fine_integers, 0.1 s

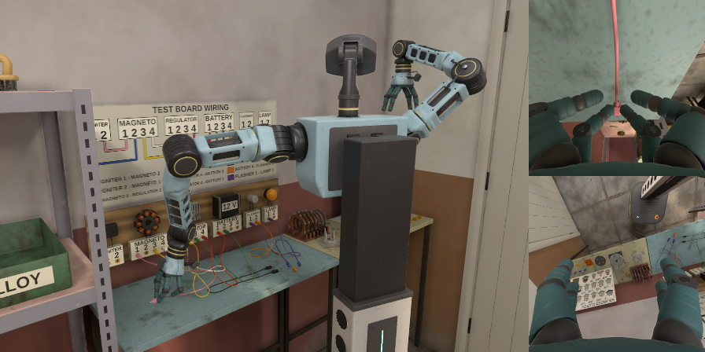R 266 -392 625, 0 0 -100, 0 100 0, 112, tips 19 -66 131, 19 66 131, -19 66 131, -19 -66 131. L 201 571 52, -8 33 -94, -98 -22 0, 29, tips 19 23 109, 19 -23 109, -19 -11 133, -19 12 133. Base. Camera -946 686 692, 90 -37 -22, -38 -93 -1
26551,-39217,62466,0,-31396,-11,11170,1857,-6584,13116,1857,6569,13122,-1857,6569,13122,-1857,-6568,13122,20120,57104,5189,-22609,18118,4015,2933,1857,2268,10906,1857,-2285,10913,-1857,-1097,13306,-1857,1157,13307,0,0,0

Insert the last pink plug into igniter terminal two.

26557,-39214,62468,1,-31394,-18,11170,1857,-6583,13116,1857,6567,13123,-1857,6567,13122,-1857,-6567,13123,21958,58527,7617,-19035,21305,3309,2991,1857,2324,10915,1857,-2369,10888,-1857,631,12538,-1857,-464,12661,0,-2,0
